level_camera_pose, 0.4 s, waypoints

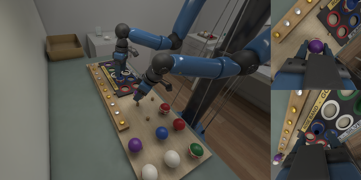R -63 412 623, -5 99 -12, 30 13 95, 75. L 46 417 439, -28 93 25, 44 -11 89, 53. Base. Camera 511, 4 66 75, 100 -7 0
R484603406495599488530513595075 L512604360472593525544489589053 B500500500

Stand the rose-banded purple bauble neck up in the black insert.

R491590399514587452535541584075 L512596359457571556545463581047
